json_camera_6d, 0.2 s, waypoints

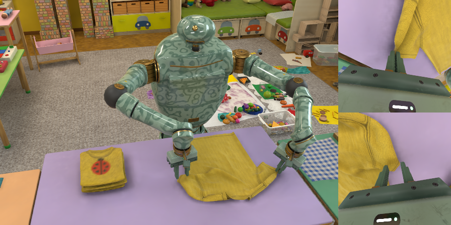R 51 249 1237, 1 83 55, -93 22 -30, 33. L 464 241 1287, -18 71 68, -71 -58 41, 3. Base. Camera 1683, -1 -83 -55
{"right": {"position": [0.051, 0.249, 1.237], "rotation": [0.372, 0.509, -0.776, -0.928, 0.217, -0.302], "gripper": 0.033}, "left": {"position": [0.464, 0.241, 1.287], "rotation": [-0.682, 0.407, -0.608, -0.708, -0.576, 0.409], "gripper": 0.003}, "base": [0.000, 0.000, 0.000]}

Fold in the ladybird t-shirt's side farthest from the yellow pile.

{"right": {"position": [0.051, 0.248, 1.243], "rotation": [0.248, 0.533, -0.809, -0.969, 0.148, -0.199], "gripper": 0.033}, "left": {"position": [0.464, 0.241, 1.287], "rotation": [-0.683, 0.406, -0.607, -0.707, -0.577, 0.410], "gripper": 0.000}, "base": [0.000, 0.000, 0.000]}
